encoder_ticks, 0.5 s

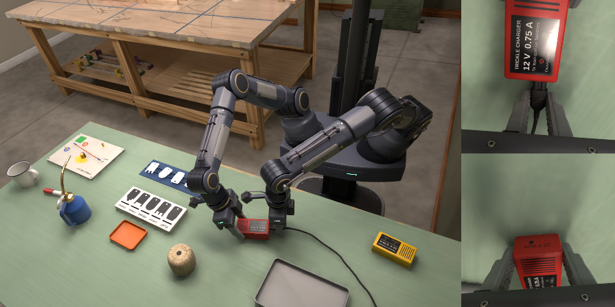R joints 10 47 7 66 -4 73 73, 573 -219 826, -9 36 -93, -97 -25 0, 55. L joints -32 65 6 56 -23 73 -31, 534 -110 825, 0 0 -100, -97 -25 0, 19. Torso joints 397. Camera 1081 78 1667, -64 -37 -67, -39 91 -13
2164,2579,2126,2795,1997,2880,2873,55,1686,2782,2122,2684,1782,2881,1700,19,397

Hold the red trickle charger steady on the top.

2161,2578,2123,2797,1992,2876,2876,45,1681,2793,2122,2665,1783,2889,1700,0,397
